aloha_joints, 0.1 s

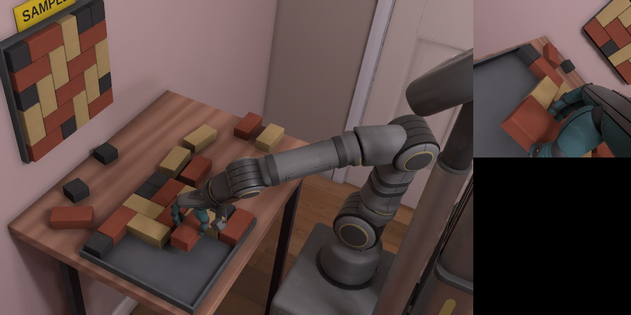R joints 1 -15 42 118 -21 46 54, 368 225 73, 1 -1 -100, 100 0 1, 38, tips 13 14 105, 18 64 105, 3 65 105. Torso joints 357. Base. Camera -24 886 940, 31 -69 -66, -88 -47 7
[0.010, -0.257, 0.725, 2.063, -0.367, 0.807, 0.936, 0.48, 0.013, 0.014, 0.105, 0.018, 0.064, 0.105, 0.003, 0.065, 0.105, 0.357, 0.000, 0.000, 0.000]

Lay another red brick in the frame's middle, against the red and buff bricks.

[0.009, -0.239, 0.716, 2.068, -0.358, 0.794, 0.918, 0.30, 0.015, 0.039, 0.099, 0.017, 0.048, 0.102, 0.003, 0.055, 0.103, 0.358, 0.000, 0.000, 0.000]
